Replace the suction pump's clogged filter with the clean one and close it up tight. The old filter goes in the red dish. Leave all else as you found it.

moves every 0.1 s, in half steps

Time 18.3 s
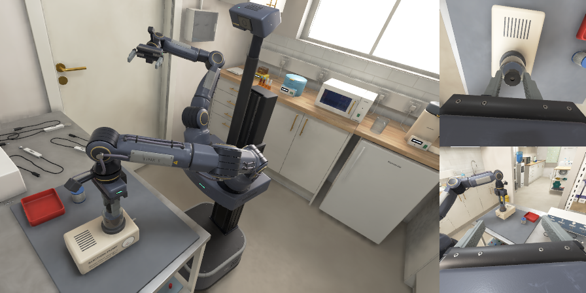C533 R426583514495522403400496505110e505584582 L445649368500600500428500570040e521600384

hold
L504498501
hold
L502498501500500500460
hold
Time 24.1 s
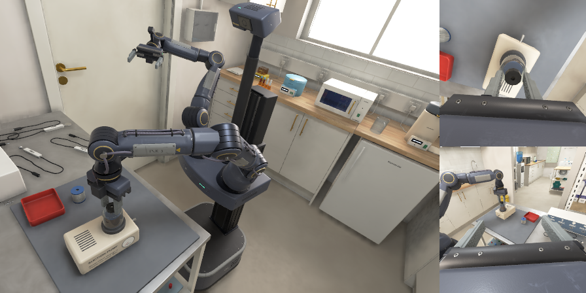C533 R426583514495522403400496505110e505584582 L445648368500600500586500449040e519589394

L502500501500612500500e505514483
L503498499500612500500
L503498499500612500500
L502498501498610499500
L501498503500614500500
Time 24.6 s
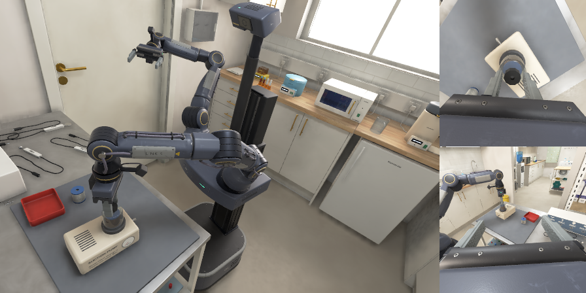C533 R426583514495522403400496505110e505584582 L445648368500600500509500400040e520592390

L504500501500612500500e505514485
L504500499500612500500
L502498501500614500500
L502498501500614500500
L502498501500612500500
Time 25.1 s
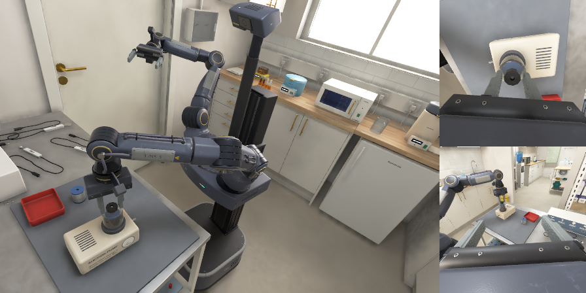C533 R426583514495522403400496505110e505584582 L445648368500600500412500452040e520595387

L502500501500612500500e502516488
L502500501500612500500
L504500499500614500500
L502498501499614502500
L502498501500612500500
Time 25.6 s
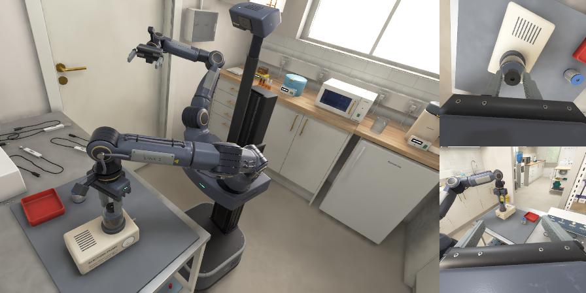C533 R426583514495522403400496505110e505584582 L445648368500600500409500542040e521599385

L502498501500582500500
L502498501500538500500
hold
hold
L502498501500500500460
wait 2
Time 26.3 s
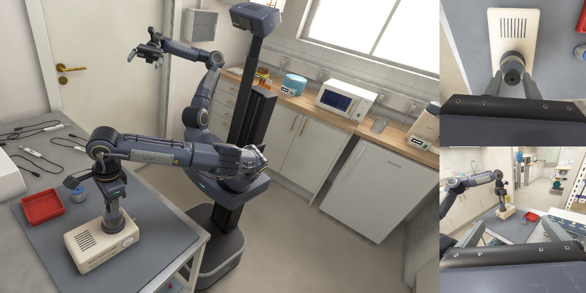C533 R426583514495522403400496505110e505584582 L445648368500600500432500573040e520599384

hold
L502500501
hold
hold
L502500501499470502500e503504497
L502500501499424502500
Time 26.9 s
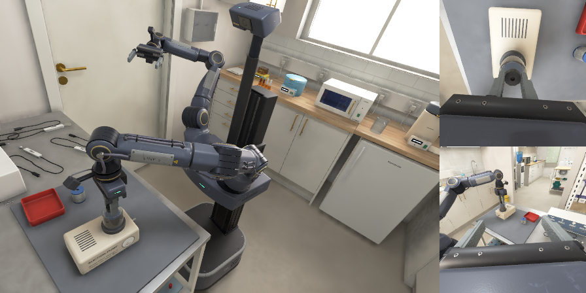C533 R426584514495522403400496505110e505584582 L445648368500600500426500567029e521600384

L502500501500396500500
L502500501499390502500
L502500501499388502500
L502500501499388502500e499492504
L502500501499386502500
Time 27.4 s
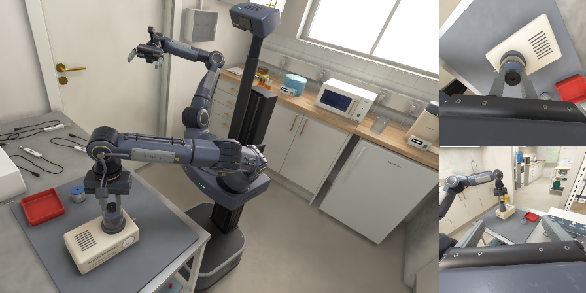C533 R426583514495522403400496505110e505584582 L445648368500600500403500474029e521597386

L502500501499386502500
L500500500499386502500
L500500500499386502500
L500500500499386502500
L500500500498388499500e497492510
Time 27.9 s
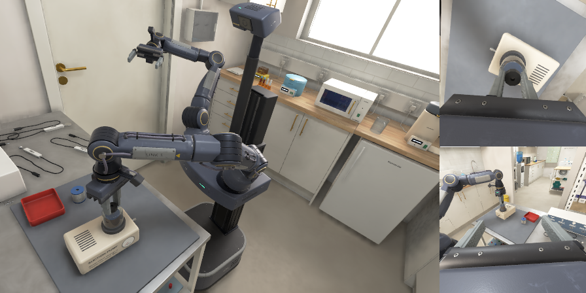C533 R426583514495522403400496505110e505584582 L445648368500600500475500403029e520593389

L500500500498386499500
L500500500499386502500
L500500500497388501500
L501498498498386499500
L501498498500386500500
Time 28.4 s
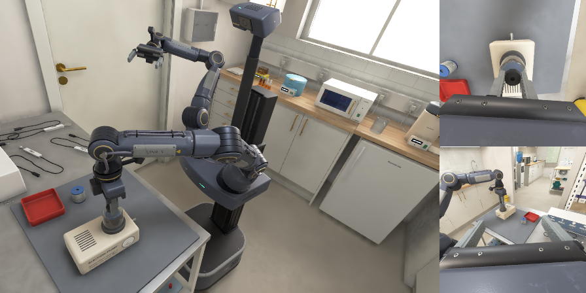C533 R426583514495522403400496505110e505584582 L445648369500600500571500430029e519590393

L501498498498386499500e495494509
L501498498498386499500
L501498498500386500500
L501498498498386499500
L501498498498388499500
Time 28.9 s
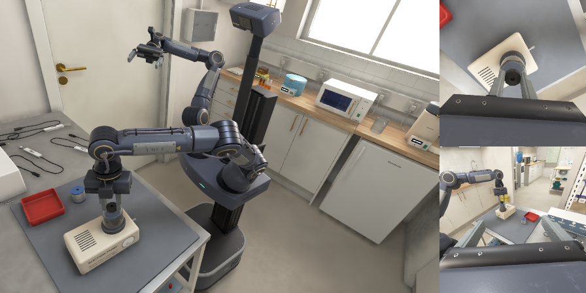C533 R426583514495522403400496505110e505584582 L445648369500600500596500527029e518588396

L503498499500386500500
L503498499500388500500
L503498499500388500500e494496511
L503498499500386500500
L503498499500416500500
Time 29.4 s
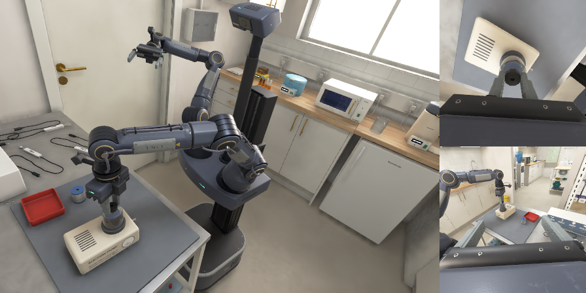C533 R426584514495522403400496505110e505584582 L445648369500600500524500597029e516586400

L503498499500464500500
L503498499500492500500
hold
L503498499500500500511
hold
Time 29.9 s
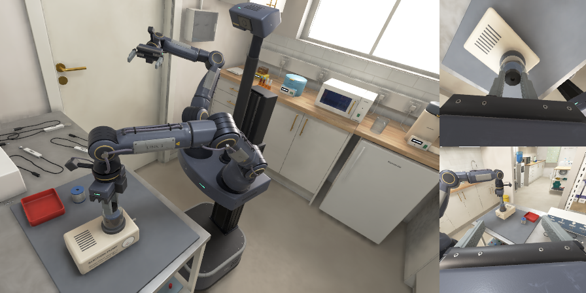C533 R426583514495522403400496505110e505584582 L445648368500600501508499600029e516586400

hold
hold
L504500501
L504500501500530500500
L504498501500574500500
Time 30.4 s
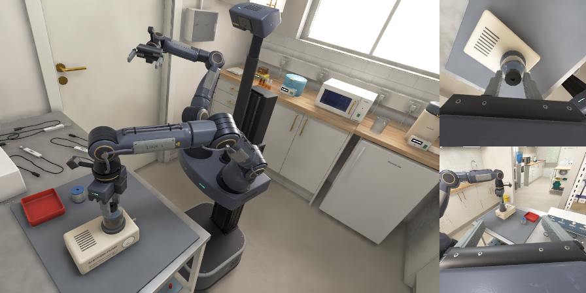C533 R426583514495522403400496505110e505584582 L445648368500600500523500597040e516586400

L504498501500602500500
L502500501500612500500
L502500501500614500500e509512480
L502498501500614500500
L503498499500612500500
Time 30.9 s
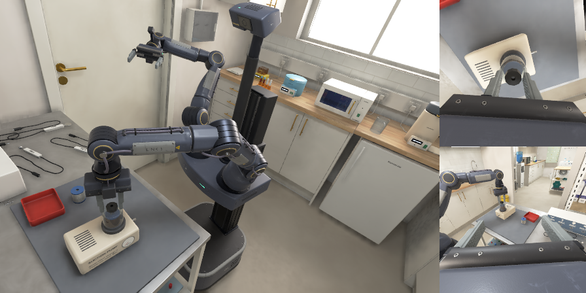C533 R426583514495522403400496505110e505584582 L445648368500600500596500530040e518588396

L502498501500612500500
L502500501500612500500
L504500501500614500500
L504498501500614500500
L502498501500612500500e505514483
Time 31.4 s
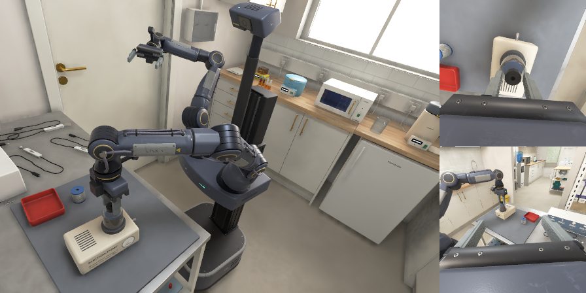C533 R426583514495522403400496505110e505584582 L445648368500600499573500432040e519590393

L503500499500612500500
L503498499500612500500
L502498501500612500500
L502498501500614500500
L502500501500612500500
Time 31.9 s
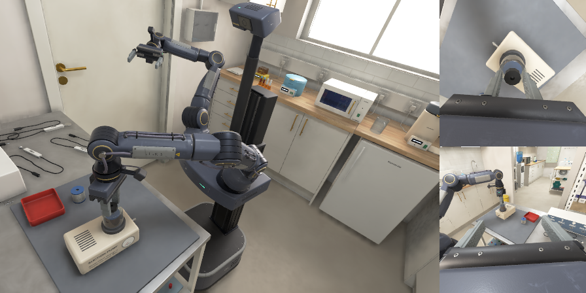C533 R426583514495522403400496505110e505584582 L445648368500600500477500403040e520593390

L502498501500612500500e502516486
L502498501500612500500
L504498499500612500500
L504500501500612500500
L502500501498614499500
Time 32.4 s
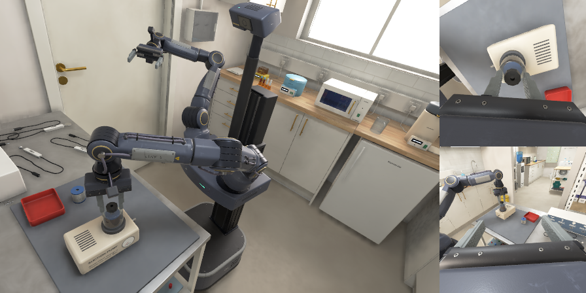C533 R426583514495522403400496505110e505584582 L445648368500600500405500470040e521596387

L502500501500614500500
L502498501500612500500e500516487
L502498501500584500500
L502498501500540500500
hold
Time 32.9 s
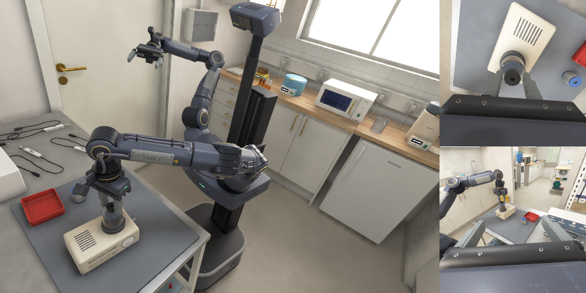C533 R426583514495522403400496505110e505584582 L445648368500600500408500539040e521599385

hold
L504500501500500500460
hold
hold
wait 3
L502498501499498502500
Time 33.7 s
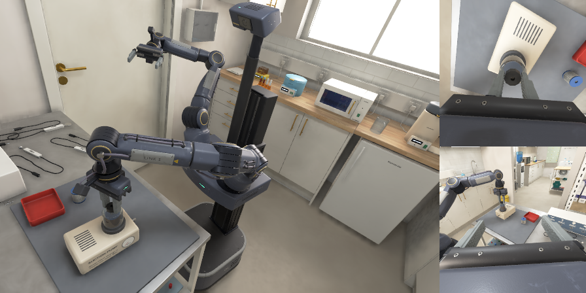C533 R426583514495522403400496505110e505584582 L445648368500600500408500539031e521599385

L502498501499470502500
L502498501500426500500
L502498501500398500500
L502498501499386502500
L502498501500388500500e498494508
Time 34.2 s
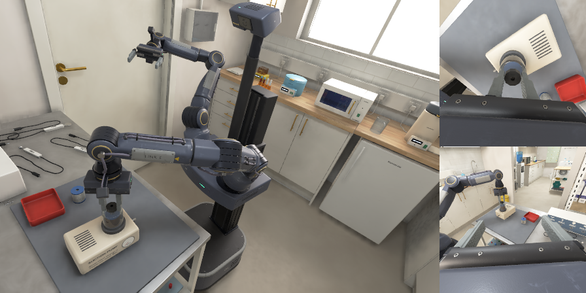C533 R426583514495522403400496505110e505584582 L445648368500600500404500473031e521596387

L502498501500388500500
L502498501499388502500
L502498501500388500500
L502498501500386500500
L502498501498386499500e498492508
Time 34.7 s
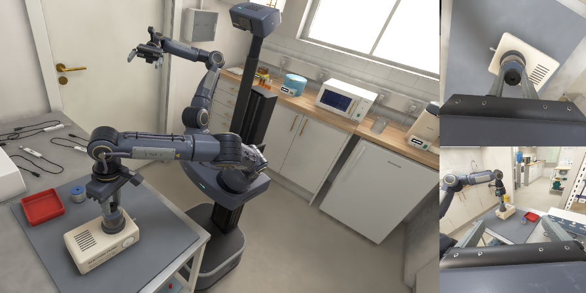C533 R426583514495522403400496505110e505584582 L445648368500600500475500403031e520593389

L502498501500386500500
L502498501500386500500
L502498501498388499500
L502498501499388502500
L503498499500388500500
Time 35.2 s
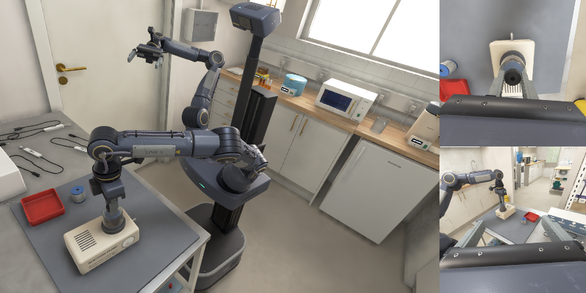C533 R426583514495522403400496505110e505584582 L445648368500600500564500423031e519590392

L503498499498386499500
L502498501498388499500e497494510
L502498501498388499500
L502498501500386500500
L503498499500388500500
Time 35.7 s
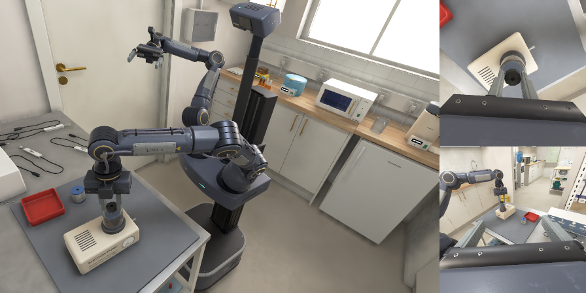C533 R426583514495522403400496505110e505584582 L445648368500600500596500528031e518588395

L503498499498388499500
L502498501500388500500
L502498501500386500500
L502498501500386500500e494496511
L502498501500416500500
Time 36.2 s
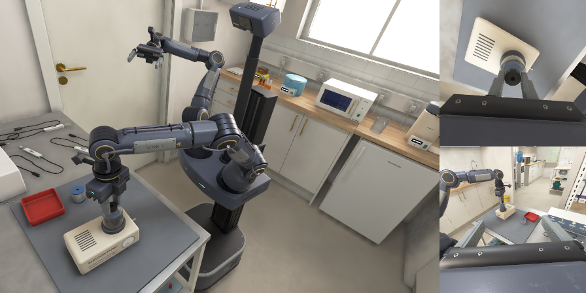C533 R426584514495522403400496505110e505584582 L445648368500600500525500597031e517586400

L502498501500460500500
hold
hold
L502498501500500500510
L502498501500500500509
hold
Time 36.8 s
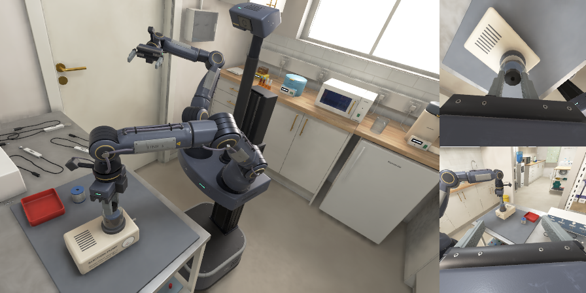C533 R426583514495522403400496505110e505584582 L445648368500600500507500600031e516586400

hold
hold
hold
L504498499500512500500
L504498499500550500500
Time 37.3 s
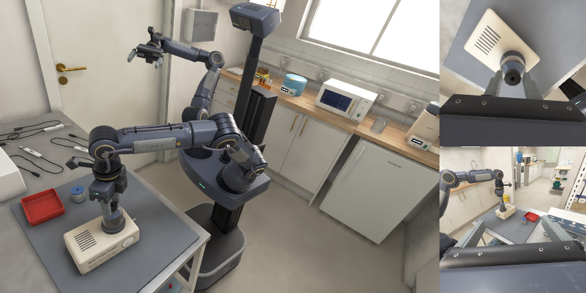C533 R426583514495522403400496505110e505584582 L445648368500600500516500599040e516586400

L503498499500588500500
L502498501500604500500
L502498501500606500500
L504500501500608500500
L504500501500608500500e506512481
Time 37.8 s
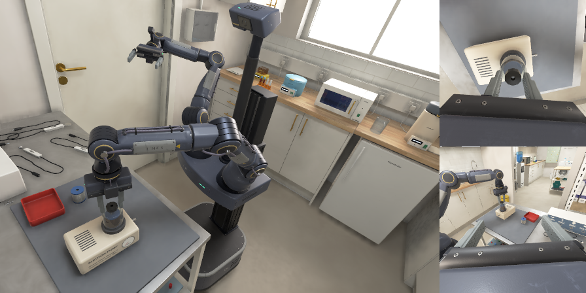C533 R426583514495522403400496505110e505584582 L445648368500600500590500543040e518587397

L502498501500606500500
L503498499500608500500
L502500501500606500500
L504500501500608500500
L502498501500608500500
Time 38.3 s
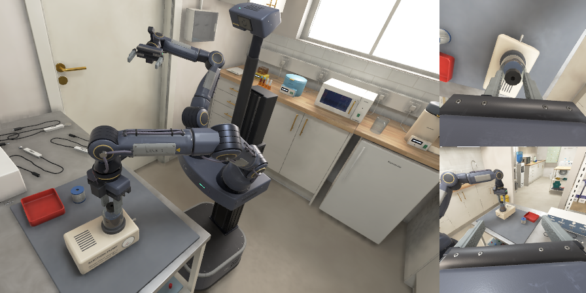C533 R426583514495522403400496505110e505584582 L445647369500600500585500447040e519590393

L503498499500608500500
L503500499500608500500e503514484
L502498501500606500500
L502498501500604500500
L502498501500606500500
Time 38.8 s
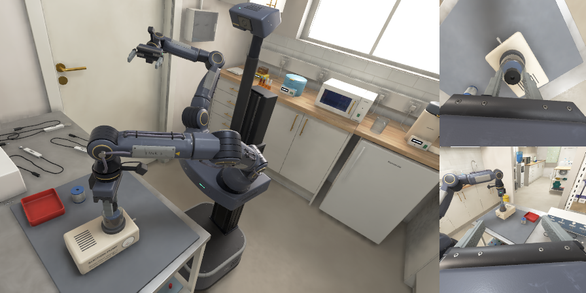C533 R426583514495522403400496505110e505584582 L445647368500600500502500400040e520593390

L504500501500608500500
L504500501500608500500e502514486
L502498501500610500500
L502498501500608500500
L502498501500606500500
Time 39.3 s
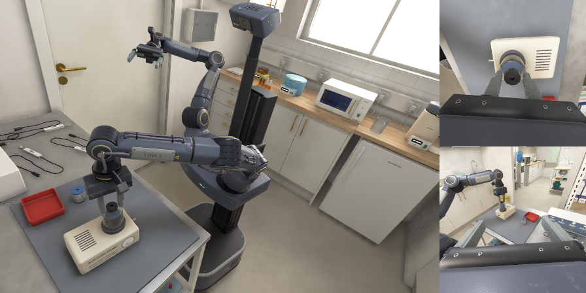C533 R426583514495522403400496505110e505584582 L445647368500600500417500444040e520596387

L502500501500606500500
L503500499500610500500e502514488
L502498501499600502500
L502498501499558502500
hold
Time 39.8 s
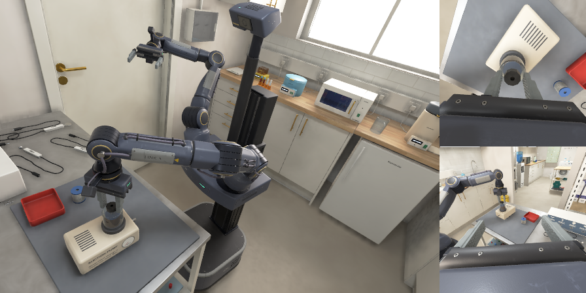C533 R426583514495522403400496505110e505584582 L445648368500600500401500517040e521598385

L502498501500502500500
hold
hold
L504500501500500500460
hold
hold
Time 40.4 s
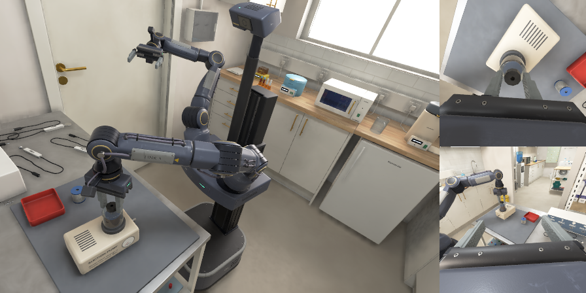C533 R426583514495522403400496505110e505584582 L445648368500600500402500518032e521598385

hold
hold
hold
L502498501500490500500
L502498501500450500500
L503498499500412500500
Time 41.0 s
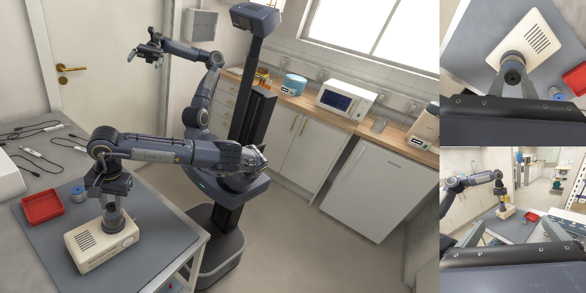C533 R426583514495522403400496505110e505584582 L445648368500600500400500494031e521597386

L503498499500394500500e498492508
L503498499500394500500
L503498499500392500500
L502498501500394500500
L502498501500390500500e498492508
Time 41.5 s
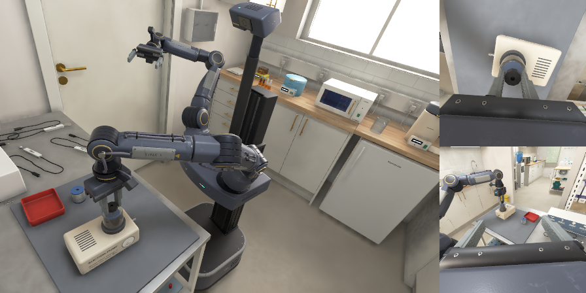C533 R426583514495522403400496505110e505584582 L445648368500600500442500418031e520594388

L503498499500392500500
L503498499500390500500
L503498499500390500500
L503498499500394500500
L502498501500392500500e497494510
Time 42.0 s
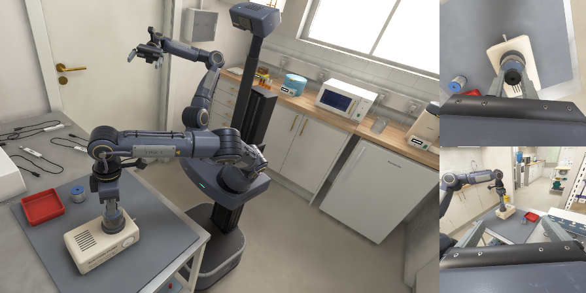C533 R426584514495522403400496505110e505584582 L445648368500600500547500412031e520591391

L502498501500392500500
L503498499500392500500
L503498499500394500500
L503496499500390500500
L502496501500392500500
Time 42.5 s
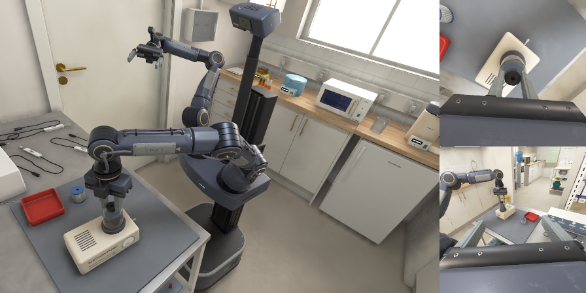C533 R426583514495522403400496505110e505584582 L445647368500600500600500492031e519589394

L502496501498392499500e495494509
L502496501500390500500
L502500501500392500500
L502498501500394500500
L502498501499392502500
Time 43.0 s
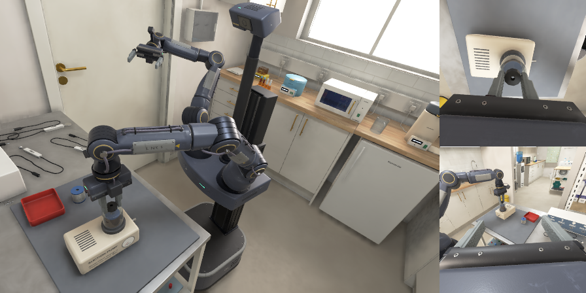C533 R426584514495522403400496505110e505584582 L445647368501600500560499580031e517587398

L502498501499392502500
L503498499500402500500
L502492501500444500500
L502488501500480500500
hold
